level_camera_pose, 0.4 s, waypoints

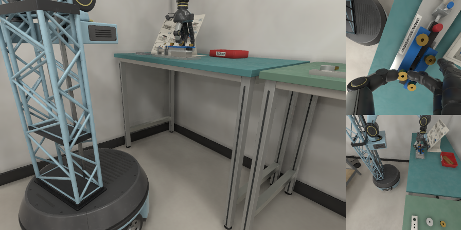R 52 14 1228, 0 100 0, 45 1 89, 18, tips 0 -23 157, 30 94 177, 0 18 159, -30 95 176. Base. Camera 951, 0 35 94, 100 -1 0
R513504557500600500545501589018t500500500i500500500m500500500r500500500 B500500500

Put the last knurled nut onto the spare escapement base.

R513505557500600500545500589003t500506497m500490495
